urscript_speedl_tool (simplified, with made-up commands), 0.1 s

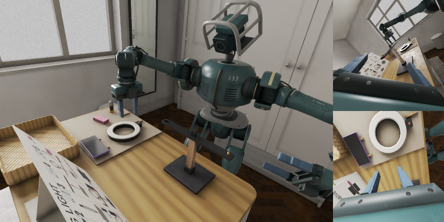R -139 360 680, 0 100 0, 80 1 60, 48. L 331 369 420, -88 -16 45, 16 79 59, 110. Base. Camera 1334, 2 45 89, 100 -4 0

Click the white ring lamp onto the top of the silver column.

right: speedl(in_tool([0.181, -0.079, 0.117, 0.00, 0.00, 0.11]), a=5)
right: rq_move(143)
left: speedl(in_tool([0.000, 0.000, 0.000, 0.00, 0.00, 0.00]), a=5)
left: rq_move(0)
set_base([0.000, 0.000, 0.00])
